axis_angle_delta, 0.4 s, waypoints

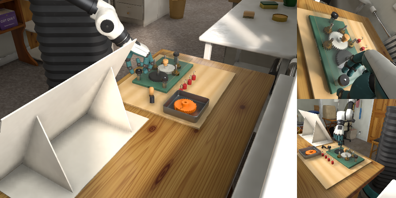R 300 -497 62, 0 0 -100, 98 20 0, 34, tips 15 23 124, 23 71 125, 6 71 125, -10 41 64, -21 39 58. Base. Camera 305 -1421 550, 3 83 -56, 100 -3 1

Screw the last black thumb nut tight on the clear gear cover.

position: 0.0 0.0 0.1; rotation: 0.03 -0.01 1.00 14.5; gripper: 3.4; thumb: -0.1 0.0 0.0; index: 0.0 0.0 0.0; middle: 0.0 0.0 0.0; ring: 0.0 0.0 0.1; little: 0.0 0.0 0.1
base: 0.0 0.0 0.0
